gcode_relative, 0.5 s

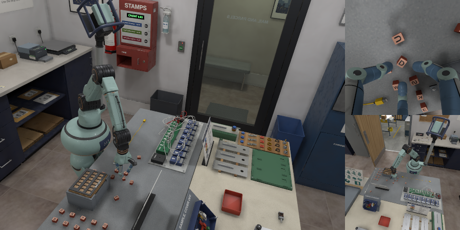R 374 -298 944, 0 0 -100, -76 -64 0, 40, tips 0 -28 146, 25 14 147, -24 14 147. Base. Camera 879 -1278 2023, -21 82 -53, 95 29 8

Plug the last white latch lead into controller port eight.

G91 G1 X0.1 Y0.7 Z-29.5 A0.0 B0.0 C-2.1 S40.2
